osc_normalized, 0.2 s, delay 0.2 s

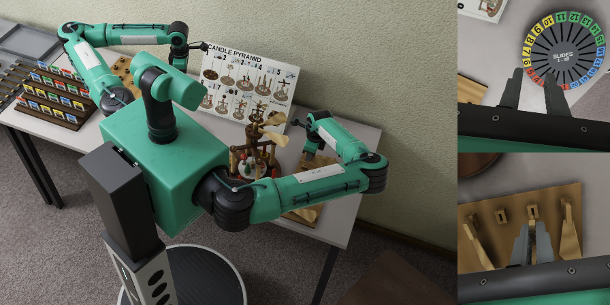R 608 -121 87, -2 6 -100, 93 37 0, 7. L 424 388 276, 0 0 -100, -72 -69 0, 28. Base. Camera -389 -718 1473, 44 46 -77, 72 -70 -1

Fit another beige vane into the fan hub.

[-0.051, 0.035, 0.296, -0.011, 0.005, -0.088, 1.00, 0.000, 0.000, 0.000, 0.000, 0.000, 0.000, 0.49, 0.000, 0.000, 0.000]
